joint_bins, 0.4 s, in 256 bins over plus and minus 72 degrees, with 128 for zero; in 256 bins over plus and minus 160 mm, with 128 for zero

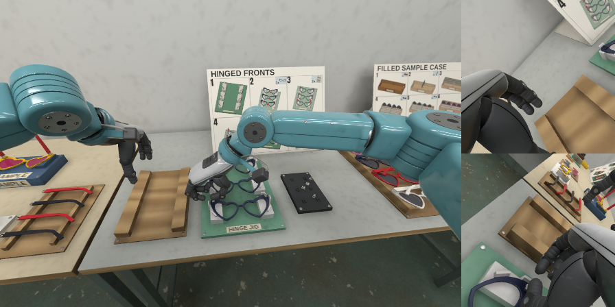R joints 109 32 -92 101 100 -53 -13, 521 -22 36, 0 0 -100, 18 98 0, 3, tips 18 34 105, 18 60 108, 7 44 74. L joints 116 39 -85 107 69 -79 60, 593 130 113, -1 0 -100, -99 17 1, 71, tips 15 -4 124, 21 -90 126, 4 -90 126. Torso joints 148. Base. Camera 228 -18 393, 79 -16 -60, -20 -98 0

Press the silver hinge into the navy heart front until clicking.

125 130 127 129 126 130 127 7 128 128 128 128 128 128 128 128 128 128 128 128 128 128 128 128 188 128 128 128 128 128 128 128 128 128 128 128 128 128
